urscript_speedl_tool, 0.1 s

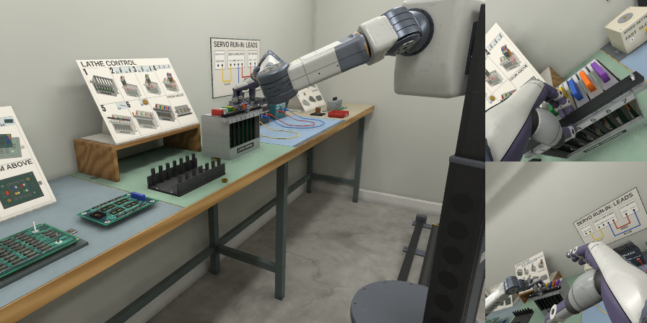R 506 -17 1575, -78 23 -58, -62 -32 72, 96, tips 15 -12 123, 21 106 124, 4 106 125, -13 107 122, -28 104 102. L -1 209 1401, -13 99 8, 83 15 -53, 18, tips 15 -29 124, 24 -62 125, 6 -60 125, -11 -42 56, -22 -42 51. Base. Camera 1216, 0 29 96, 100 1 0

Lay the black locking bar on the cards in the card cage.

speedl(in_tool([0.000, 0.000, 0.000, 0.00, 0.00, 0.00]), a=5) # right
rq_move(0) # right
set_thumb([0.000, 0.000, 0.000]) # right
set_index([0.000, 0.000, 0.000]) # right
set_middle([0.000, 0.000, 0.000]) # right
set_ring([0.000, 0.000, 0.000]) # right
set_little([0.000, 0.000, 0.000]) # right
speedl(in_tool([-0.001, -0.021, -0.112, 0.00, 0.00, 0.00]), a=5) # left
rq_move(202) # left
set_thumb([0.000, 0.000, 0.000]) # left
set_index([0.000, 0.000, 0.000]) # left
set_middle([-0.001, -0.015, 0.002]) # left
set_ring([0.000, 0.000, 0.000]) # left
set_little([0.000, 0.000, 0.000]) # left
set_base([0.000, 0.000, 0.00])
